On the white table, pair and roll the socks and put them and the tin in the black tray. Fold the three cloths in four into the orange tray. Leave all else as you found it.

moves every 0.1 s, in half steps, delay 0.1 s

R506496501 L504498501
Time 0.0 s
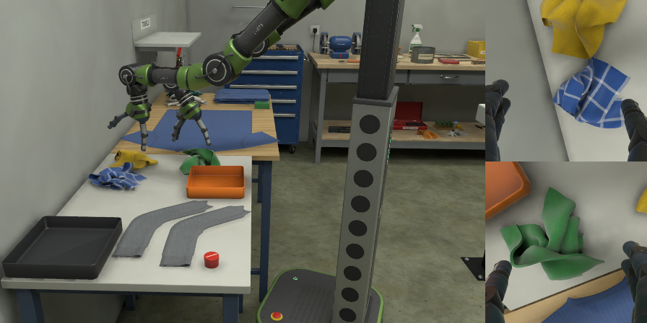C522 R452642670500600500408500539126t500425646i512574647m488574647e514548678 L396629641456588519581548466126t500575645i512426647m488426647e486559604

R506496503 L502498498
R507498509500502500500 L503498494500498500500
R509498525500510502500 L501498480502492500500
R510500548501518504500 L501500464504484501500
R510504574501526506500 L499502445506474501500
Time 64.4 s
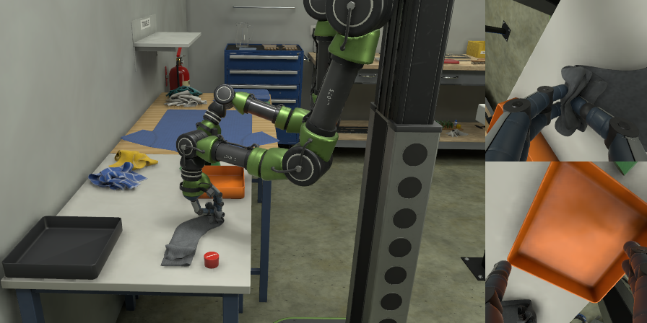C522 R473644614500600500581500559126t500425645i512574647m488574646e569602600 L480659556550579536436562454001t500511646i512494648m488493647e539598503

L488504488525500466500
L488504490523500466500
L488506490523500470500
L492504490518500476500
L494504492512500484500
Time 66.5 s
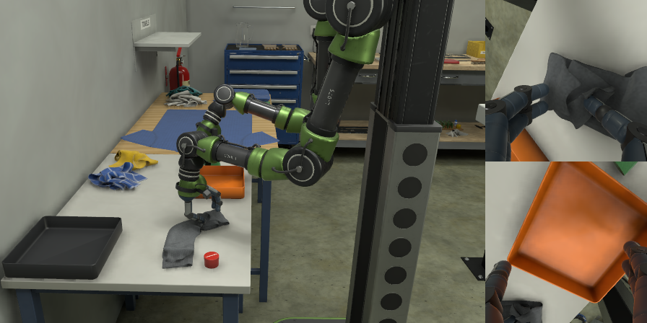C522 R473644614500600500581499559126t500425645i512574647m488574646e569602600 L475661553536590526428544447041t500530645i512472646m488472647e542599503

L494498494479500530500t500501500
L494498494481500528500
L494496494483500526500t500499500
L496496494482500524500t500498500
L496496494484500520500
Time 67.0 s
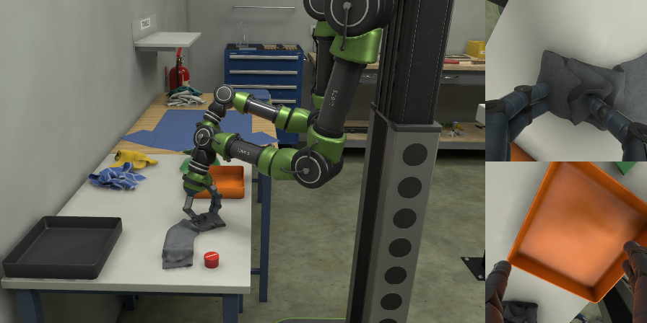C522 R473644614500600500581499559126t500425645i512574647m488574646e569602600 L473661551515598512421519442042t500532646i512472646m488472647e547600502

L496494494484500518500t500498500
L498488496488500516500
L500480498490500514500
L502476500492500512500
L506474502492500510500
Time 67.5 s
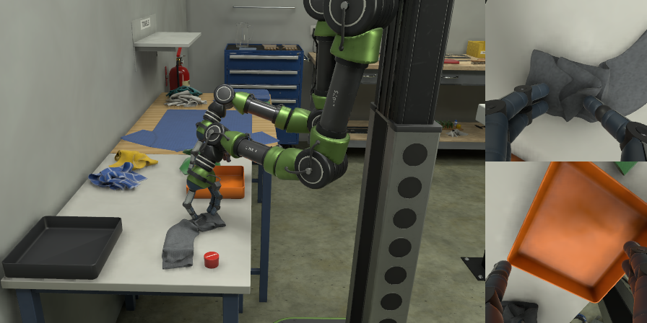C522 R473644614500600500581500559126t500425645i512574647m488574646e569602600 L472659550502600501419502441040t500529646i512472646m488472647e550601502

L510472506492500512500
L516470510490500514500
L522470514490500514500
L522470514490500514500
L516478510
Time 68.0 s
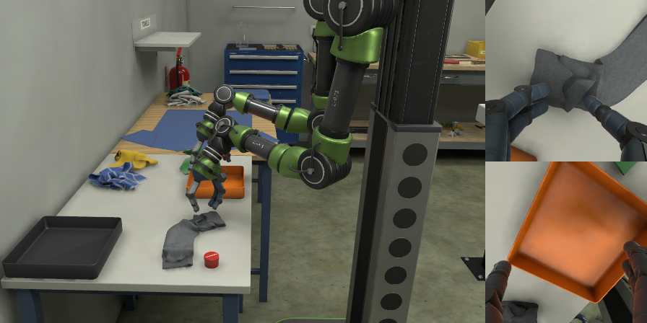C522 R473644614500600500581499559126t500425645i512574647m488574646e569602600 L474653551492600495420491441040t500529646i512472646m488472647e552601502

hold
L504496500498500502500
hold
hold
hold
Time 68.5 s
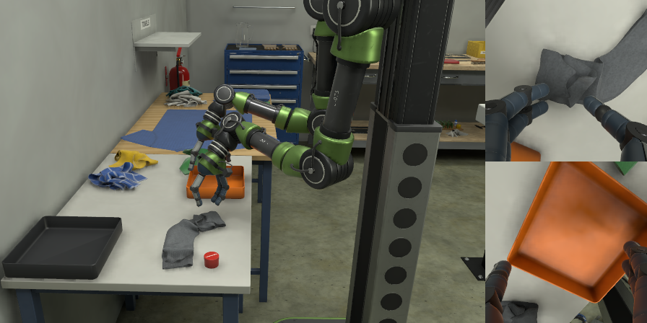C522 R473644614500600500581500559126t500425645i512574647m488574646e569602600 L475651553488599492420485442040t500529646i512472646m488472647e552601502

L500502498502500498500t500498500
L496506498504500494500t500495499i500503500m500503500
L488516496508500488500t500496500
L484522494512500484500t500497500i500502500m500502500
L484528492514500482500t500494498i500504499m500505499
L490530492512500486500t500498500i500501500m500501500
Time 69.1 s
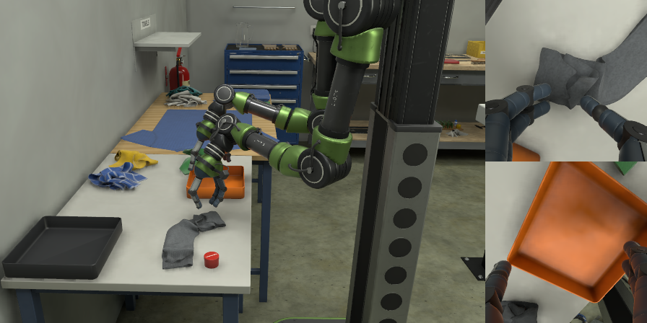C522 R473644614500600500581500559126t500425645i512574647m488574646e569602600 L474653552494600495419492441033t500525645i512474646m488474647e551601503

L494530496t500501500i500501500m500501500
L500528496
L502526500
L502526498
L502520500500500500500
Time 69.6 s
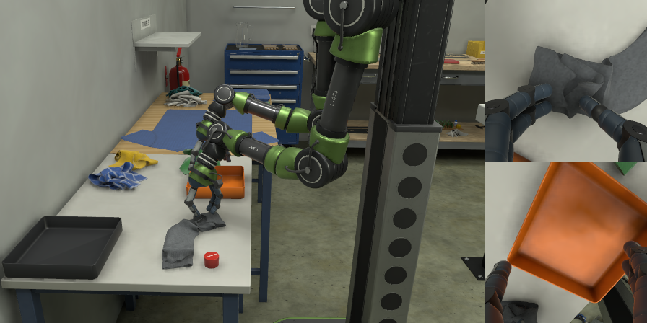C522 R473644614500600500581500559126t500425645i512574647m488574646e569602600 L472659552500600500419500441031t500524645i512476646m488476646e549600503

L502514500
hold
hold
hold
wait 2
L500498498t500497500i500503500m500504500
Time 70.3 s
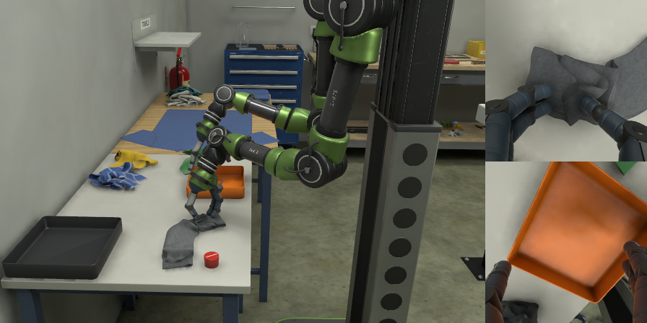C522 R473644614500600500581500559126t500425645i512574647m488574646e569602600 L472662552500600500419500441032t500525645i512476646m488476646e549600503

Lt500496500i500504500
Lt500496500i500504500m500504500
Lt500496500i500504500m500504500
Lt500496500i500504500m500504500
Lt500496500i500504500m500504500
L502500498t500496500i500504500m500504500
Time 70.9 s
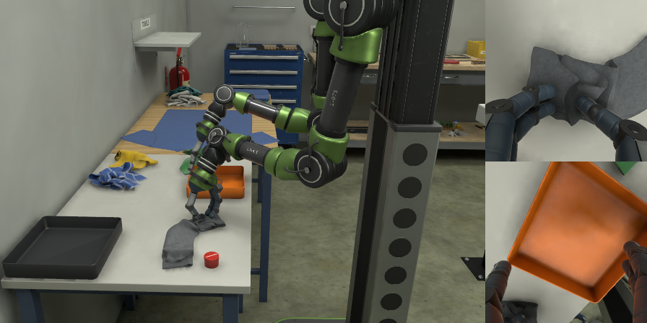C522 R473644614500600500581500559126t500425645i512574647m488574646e569602600 L472662552500600500419500441020t500519645i512481646m488482646e549600503

Lt500496500i500504500m500504500
Lt500496500i500504500m500504500
Lt500496500i500504500m500505500
Lt500496500i500504500m500505500
Lt500496500i500504500m500505500
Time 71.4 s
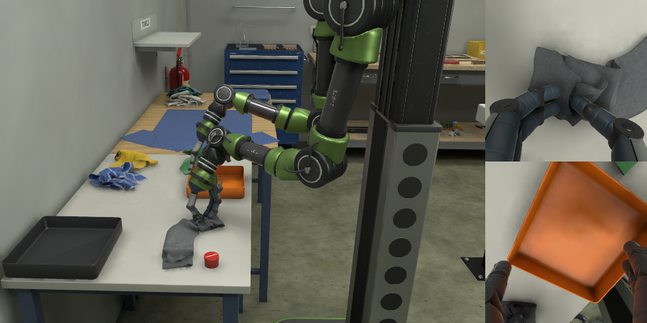C522 R473644614500600500581500559126t500425645i512574647m488574646e569602600 L472662552500600500419500441009t500513645i512487646m488487647e549600503

Lt500496500i500504500m500505500
Lt500496500i500505500m500505500
Lt500496500i500505500m500505500
Lt500495500i500505500m500506500
Lt500495500i500505500m500506500
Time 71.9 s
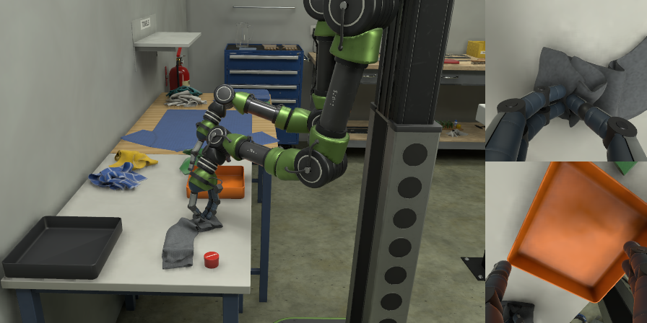C522 R473644614500600500581500559126t500425645i512574647m488574646e569602600 L472662552500600500419500441000t500508645i512492647m488493647e549600503

Lt500495500i500505500m500507499
Lt500498499i500506499
Lt500494497i500505498m500507497
Lt500487494i500509496m500512495
Lt500481490i500513493m500516492
L502498498t500480490i500514493m500516492
L502494500498500502500
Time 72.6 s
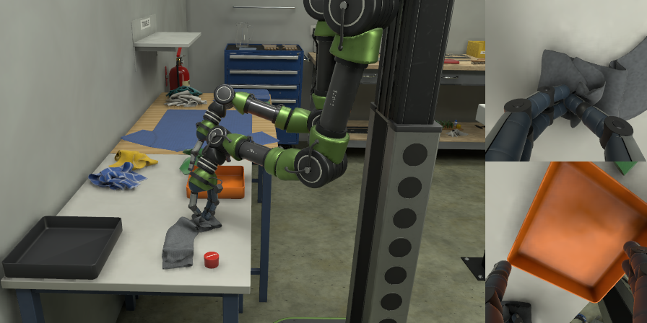C522 R473644614500600500581500559126t500425645i512574647m488574646e569602600 L472662552500600500419500441000t500507646i512495647m488496648e549600503

L504490500496500504500
L506482502494500508500
L510476504494498510500
L512472506492498512500
L514472506492500512500
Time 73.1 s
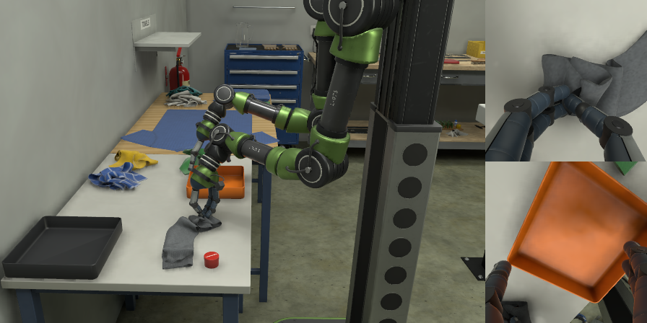C522 R473644614500600500581500559126t500425645i512574647m488574646e569602600 L473660552497600497419496441000t500506646i512495647m488497647e550600503

L518474508490500512500
L520476510490500514500
L522478512490500514500
L520480512490500512500
L514484508494500508500
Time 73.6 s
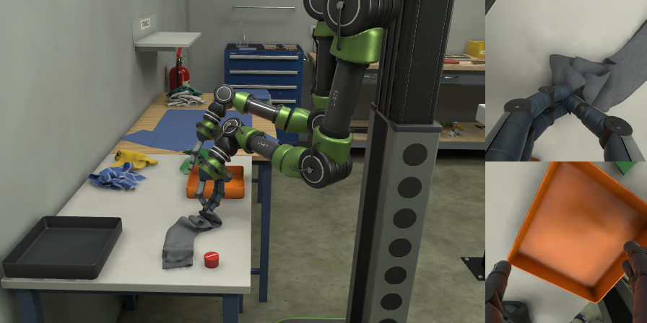C522 R473644614500600500581499559126t500425645i512574647m488574646e569602600 L476655554487599491421484441000t500506646i512495647m488497647e552601503

L508490506496500504500
L506494502498500502500
L504498500
hold
hold
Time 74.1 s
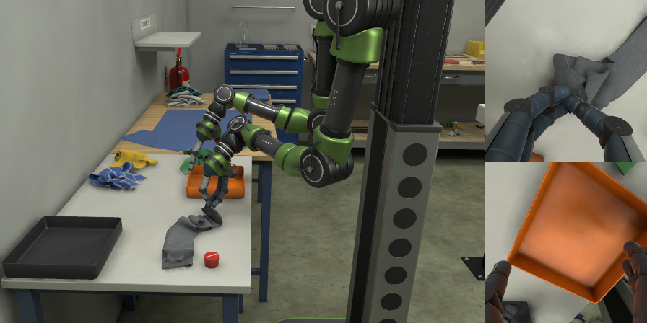C522 R473644614500600500581500559126t500425645i512574647m488574646e569602600 L478653555483598487421479442000t500506646i512495647m488497647e553601503

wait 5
L504498500
L506498504498500502500
L516500510496500506500
L524500518492500512500
L532500523490500514500
L534502525488502514500
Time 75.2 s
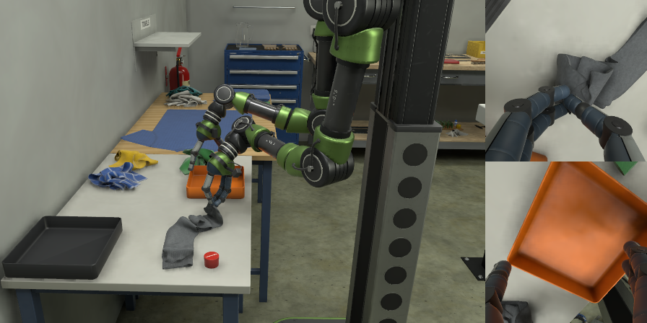C522 R473644614500600500581499559126t500425645i512574647m488574646e569602600 L480653557479597485422474443000t500506646i512495647m488497647e553601504

L537506527490502514500
L535510527490500514500
L534514525492500512500
L534518525492500512500
L534520525492500510500
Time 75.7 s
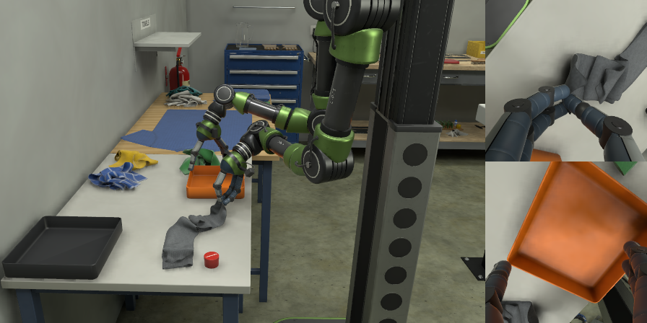C522 R473644614500600500581500559126t500425645i512574647m488574646e569602600 L487655563469592478425462446000t500506646i512495647m488497647e554600507

L534520525492500510500
L532520523492500510500
L532520523494500510500
L532522523496500506500
L532524521496500504500
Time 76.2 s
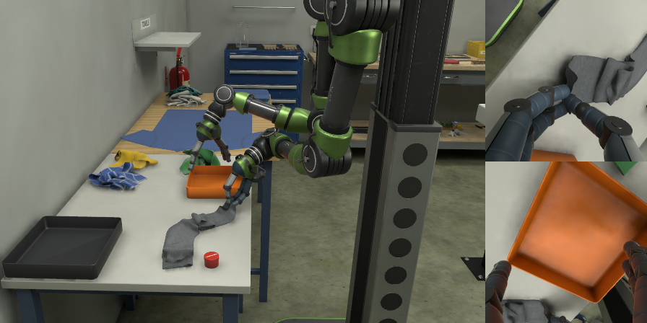C522 R473644614500600500581500559126t500425645i512574647m488574646e569602600 L494660569462588472429453448000t500506646i512495647m488497647e554599513

L528522519496500504500
L526520517
L520514514
L514508508
L508504502
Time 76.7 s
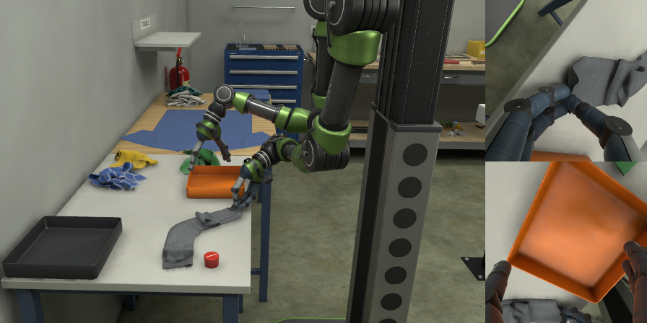C522 R473644614500600500581500559126t500425645i512574647m488574646e569602600 L499663573460587471430450449000t500506646i512495647m488497647e554598518

hold
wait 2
L502498498500500502500t500485492i500511494m500512494
Lt500498496i500499497m500499497
Lt500513499i500486499m500487499
Lt500517500i500482500m500481500
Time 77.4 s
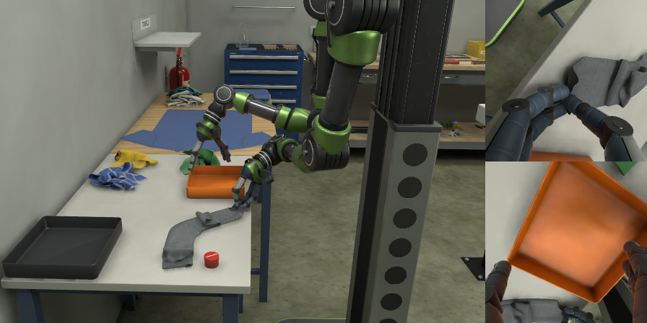C522 R473644614500600500581500559126t500425645i512574647m488574646e569602600 L499664573460587470430450449000t500506645i512494646m488495647e554598519

Lt500520501i500482501m500480500
Lt500511501i500490501m500489500
Lt500504500i500497500
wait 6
L502496498
L502496500
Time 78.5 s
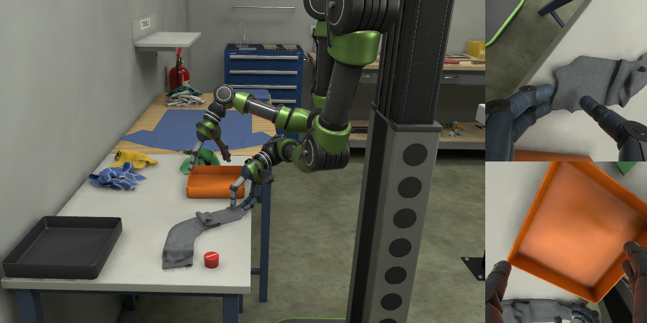C522 R473644614500600500581500559126t500425645i512574647m488574646e569602600 L499664573459587471430450449031t500525645i512477646m488477646e554598518

L504496500
L508494502502500498500
L510492504
L510492504504500496500
L508494502
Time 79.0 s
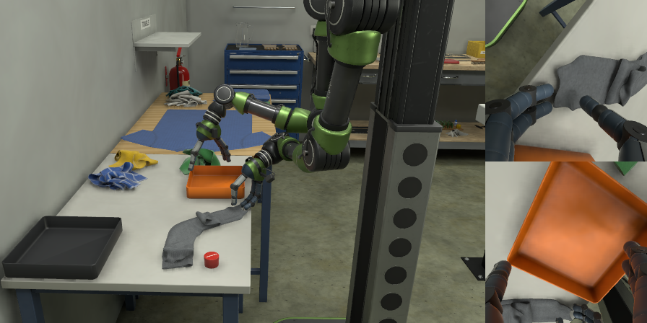C522 R473644614500600500581500559126t500425645i512574647m488574646e569602600 L500663573460587471430451449031t500525645i512477646m488477646e555598518

hold
hold
hold
R496496506
R490496516500504500500
R475494536500508502500
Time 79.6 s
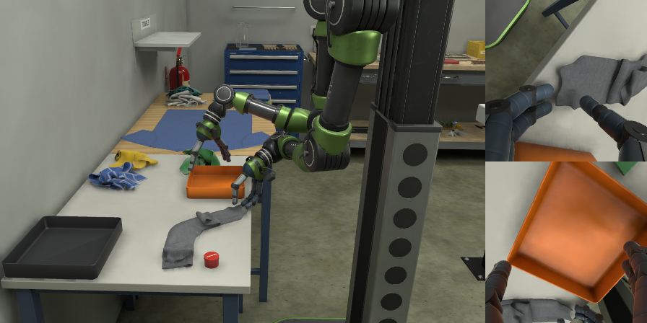C522 R473644614500600500581500559126t500425645i512574647m488574646e568602600 L501662574461588472429452448031t500525645i512477646m488477646e555598518

R461494553500512502500
R449492567500516502500
R449492569500516500500
R459492555500512500500
R475494536500508500500
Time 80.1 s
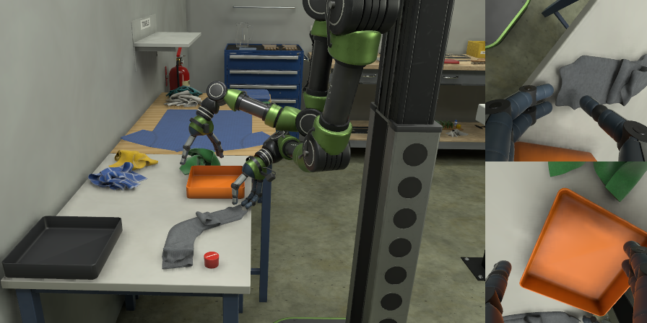C522 R464643625500600499585500552126t500425645i512574647m488574646e559602604 L501662574461588472429452448031t500525645i512477646m488477646e555598518

R488496518
R496496506
hold
hold
hold
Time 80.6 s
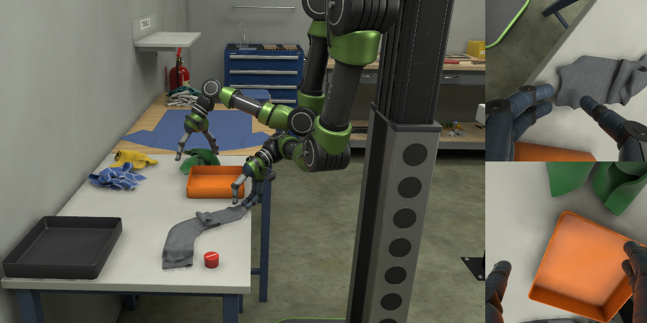C522 R461642630500600499587500549126t500425645i512574647m488574646e554601606 L501662574461588472429452448031t500525645i512477646m488477646e555598518

hold
L498494496t500496500i500504500m500504500
L492488490502500496500
L482476480506500492500t500496500i500504500m500504500
L469466471510500486500t500496499i500503499
L457464461512500486500t500499500i500501500
L451470453512500486500t500496499i500503499m500503499
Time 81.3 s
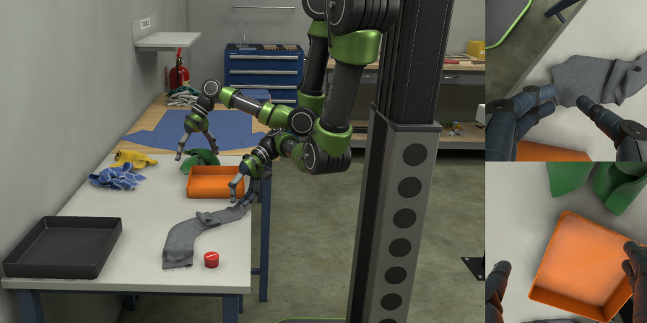C522 R461642630500600499587500549126t500425645i512574647m488574646e554601606 L497658571466591475426458447021t500520645i512481646m488481646e554599512

L447476451510500486500t500501500i500499500m500499500
L445480451510500486500t500497499i500502499m500503499
L443486449508500488500t500502501i500499501m500499501
L443494451508500490500t500501501m500500501
L445504453506500492500
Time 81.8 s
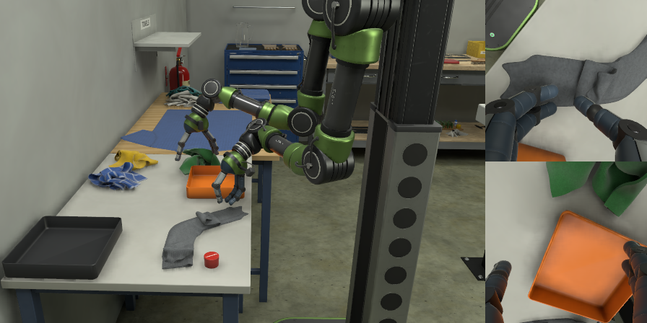C522 R461642630500600499587500549126t500425645i512574647m488574646e554601606 L487654562476595482423470444018t500518644i512482646m488482646e554601506

L447514457506500494500
L459518467
L472522477
L486522486
L496524494
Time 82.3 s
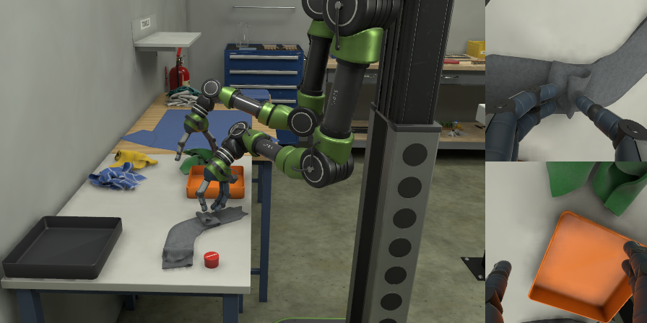C522 R461642630500600499587500549126t500425645i512574647m488574646e554601606 L477657554480597485422476443021t500520646i512481647m488482647e553601503

L500522498
L502522498
L502516498
L502510498
hold
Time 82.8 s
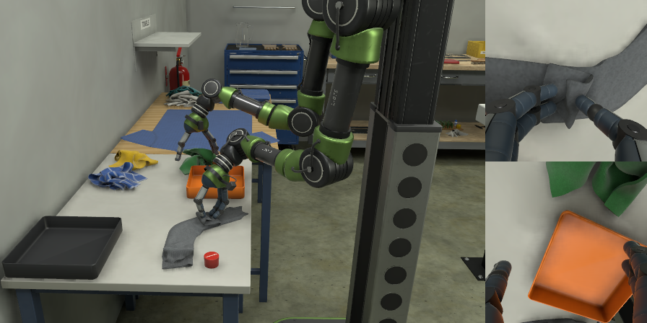C522 R461642630500600499587500549126t500425645i512574647m488574646e554601606 L476662553480597485422475443021t500520646i512481647m488482647e552601503

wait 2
L502500500t500496500i500505500m500505500
L504502502500500502500t500495500
L506502502498500504500t500495500i500505500m500506500
L508502502t500495500i500506500m500506500
L508500502496500506500t500495500i500505500m500506500
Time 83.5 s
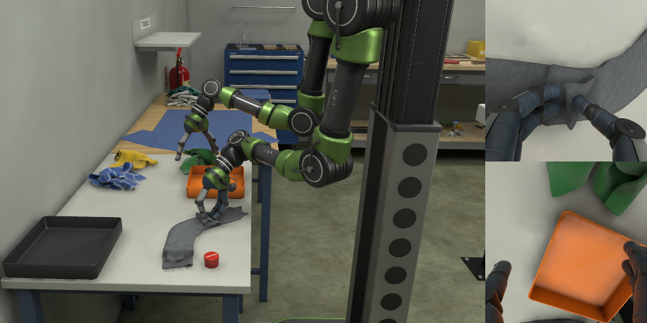C522 R461642630500600499587500549126t500425645i512574647m488574646e554601606 L476663553479597485422474443012t500515646i512486647m488486647e552601503

L508500504496500506500t500495500i500506500m500506500
L508500504494500508500t500495500i500506500m500506500
L506500504494500510500t500495500i500506500m500506500
L508502502492500512500t500495500i500506500m500506500
L508502502490500514500t500494500i500506500m500506500
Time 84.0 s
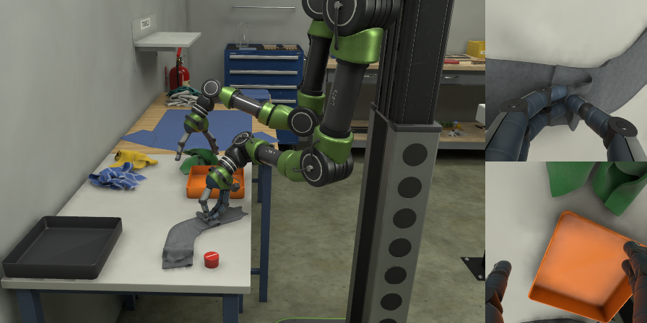C522 R461642630500600499587500549126t500425645i512574647m488574646e554601606 L477663554474595482423468444000t500509646i512493647m488494647e553601504

Lt500494499i500506499m500505499
L504500500t500494498i500506498m500505498
L502500500498500502500t500487494i500511495m500511495
Lt500481490i500516492m500515492
Lt500480489i500517492m500516492
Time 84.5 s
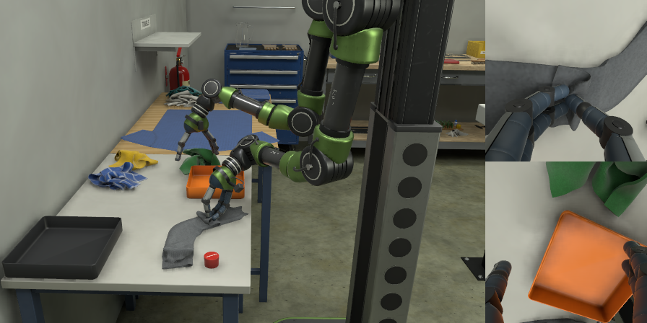C522 R461642630500600499587500549126t500425645i512574647m488574646e554601606 L478663555468592477426461446000t500508647i512495648m488497648e553600505

L502498498
hold
hold
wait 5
L502496500502500500500
L504494500504500498500
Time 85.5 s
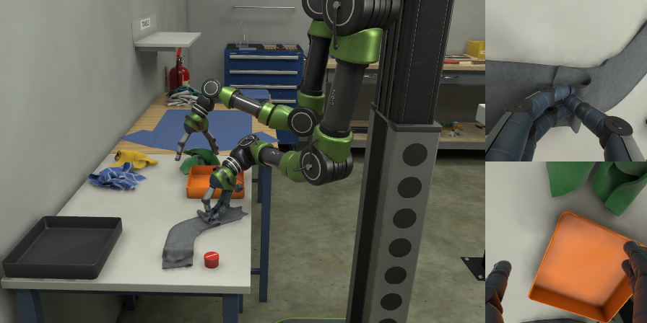C522 R461642630500600499587500549126t500425645i512574647m488574646e554601606 L478663555468592477426461446000t500506646i512495648m488501646e553600505

L510486504506500492500
L514480506508500490500
L518476510508500490500
L520478512506500492500
L522480514
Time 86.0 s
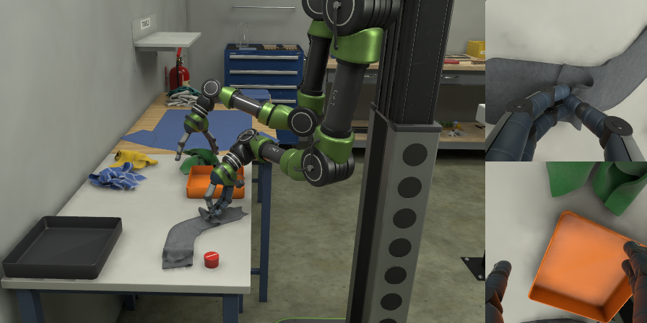C522 R461642630500600499587500549126t500425645i512574647m488574646e554601606 L480660556473595481424467444000t500506646i512495648m488501646e554601504

L522482514
L518488512
L514492508
hold
hold
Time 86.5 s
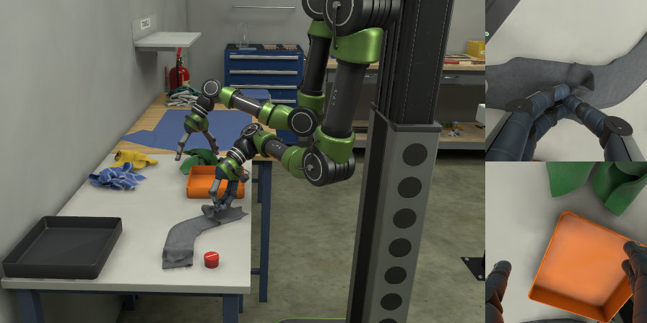C522 R461642630500600499587500549126t500425645i512574647m488574646e554601606 L484657559475595482423469444000t500506646i512495648m488501646e554601504

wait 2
L504498500
L506498502
L514498508
L520500514498500502500
L526500519
L530500523498500504500
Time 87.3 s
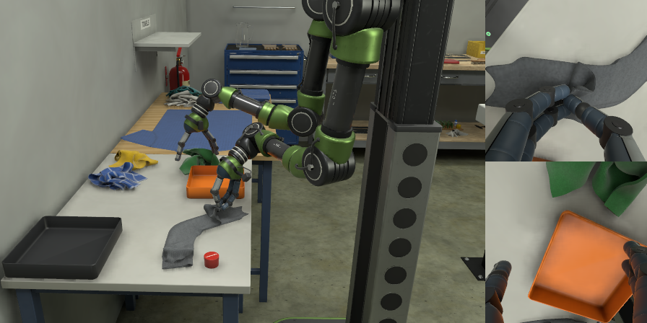C522 R461642630500600499587500549126t500425645i512574647m488574646e554601606 L486657560475595482423469444000t500506646i512495648m488501646e554601505

L530502523
L532504521498498502500
L530506521496500502500
L530508521
L530510521498500502500
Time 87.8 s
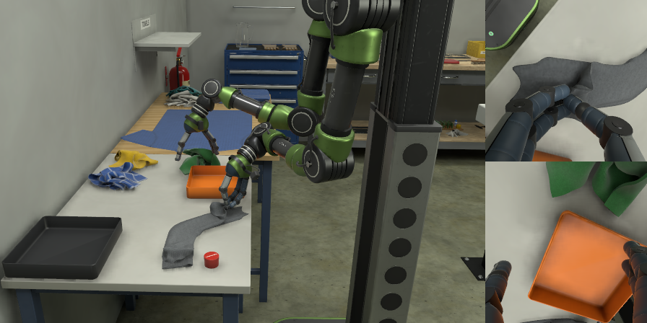C522 R461642630500600499587500549126t500425645i512574647m488574646e554601606 L492658566472594479424466444000t500506646i512495648m488501646e554600509

L530512521498500502500
L530512519498500504500
L526512517
L520508512
L514506508
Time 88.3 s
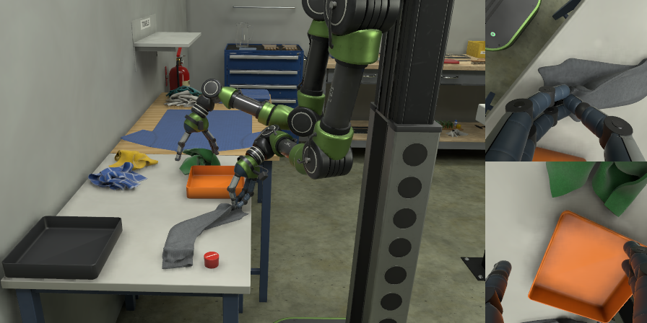C522 R461642630500600499587500549126t500425645i512574647m488574646e554601606 L498661571470593478425463445000t500506646i512495648m488501646e555599512

hold
L504500500
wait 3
L502498498
L502494496
L502488490
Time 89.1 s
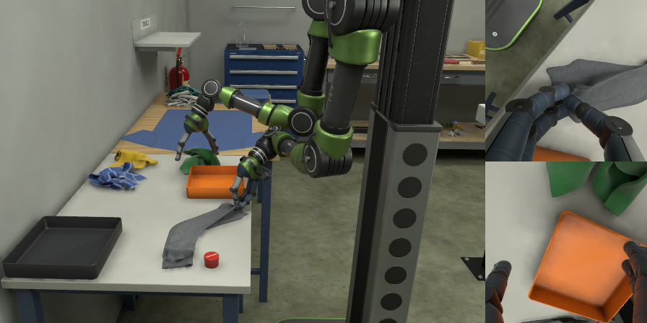C522 R461642630500600499587500549126t500425645i512574647m488574646e554601606 L499661571470593478425463445000t500506646i512495648m488501646e555599512

L502482486
L502476482502500498500
L502474480
L504476478502500498500
L510482476
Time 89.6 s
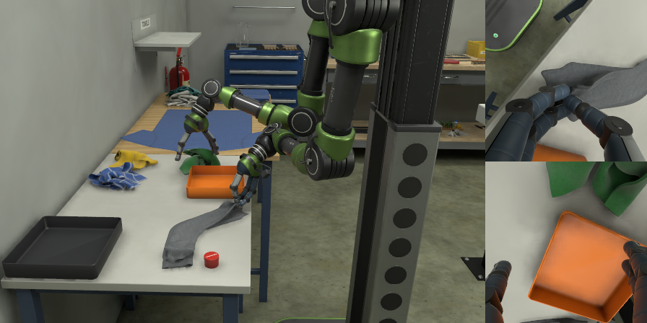C522 R461642630500600499587500549126t500425645i512574647m488574646e554601606 L499658569471593479425464445000t500506646i512495648m488501646e555600509

L513488474500500498500
L519494474
L521500474
L522502478
L516508484500500502500
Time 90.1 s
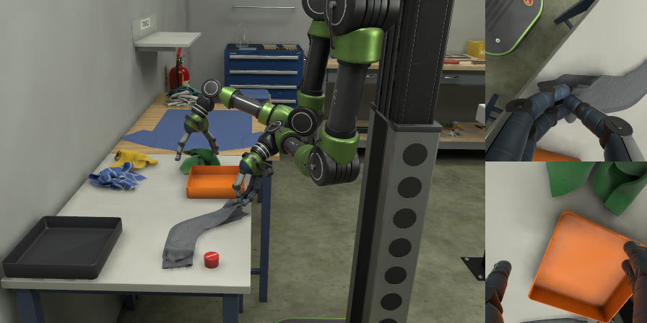C522 R461642630500600499587500549126t500425645i512574647m488574646e554601606 L502656563472594479424465445000t500506646i512495648m488501646e558601502

L510514494498500502500
L504520506498500504500
L500522514496500504500
L496522520
L494520522
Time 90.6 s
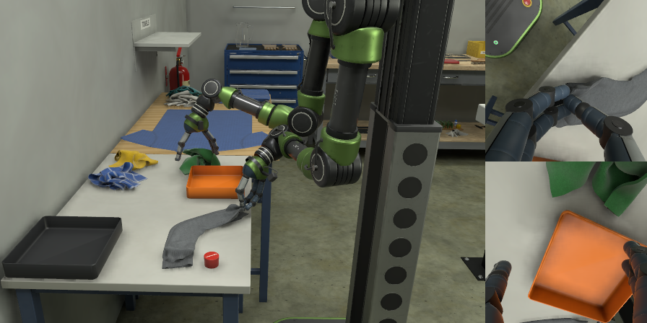C522 R461642630500600499587500549126t500425645i512574647m488574646e554601606 L504659564470593478425463445000t500506646i512495648m488501646e557601504

L492516524
L491512526
L490512524
L490510524
L492508516
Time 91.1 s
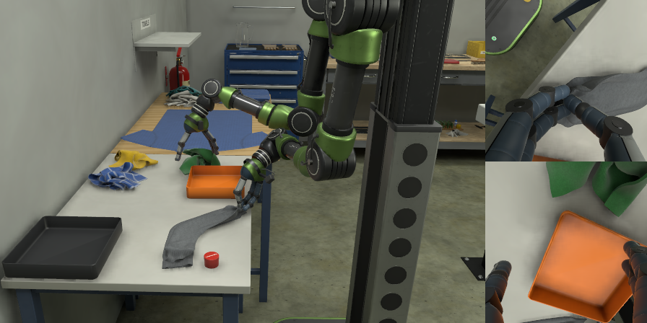C522 R461642630500600499587500549126t500425645i512574647m488574646e554601606 L502662568470593477425462446000t500506646i512495648m488501646e556600510

L496502512
L500502504500500502500
hold
hold
hold
